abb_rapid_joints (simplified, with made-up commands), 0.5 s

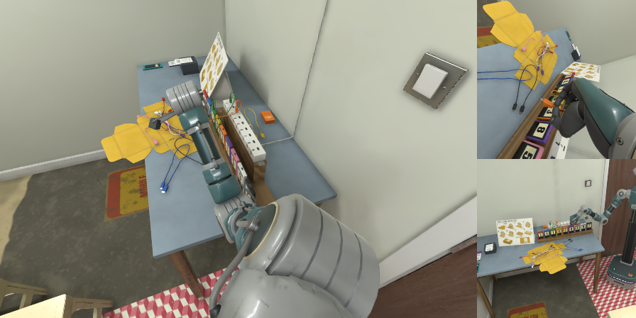R joints 24 23 31 101 -10 -95 -11, 467 -549 1033, -19 -27 -94, 81 -58 0, 0, tips 18 38 106, 19 52 108, 6 45 63, -10 43 56, -22 42 51. Torso joints 793. Base. Head -64 47. Camera 88 -77 1514, 29 -61 -73, -90 -43 0
MoveAbsJ [24.0,23.3,30.9,101.0,-9.7,-94.7,-10.9], v10, fine, tool0;
g_MoveTo 0.0;
Set_thumb [17.9,38.1,106.3];
Set_index [19.5,51.6,108.1];
Set_middle [6.3,44.9,63.0];
Set_ring [-10.1,43.1,56.2];
Set_little [-22.1,42.0,51.1];
Set_torso [793.3];
Set_base [0.0,0.0,0.0];
Set_head [-64.3,47.0];

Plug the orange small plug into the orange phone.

MoveAbsJ [14.7,32.5,14.3,92.0,-32.9,-80.0,-10.5], v150, fine, tool0;
g_MoveTo 0.3;
Set_thumb [18.8,51.0,99.4];
Set_index [21.2,39.6,100.3];
Set_middle [6.3,44.9,62.2];
Set_ring [-10.1,43.2,55.4];
Set_little [-21.7,42.0,51.0];
Set_base [0.0,0.1,0.0];
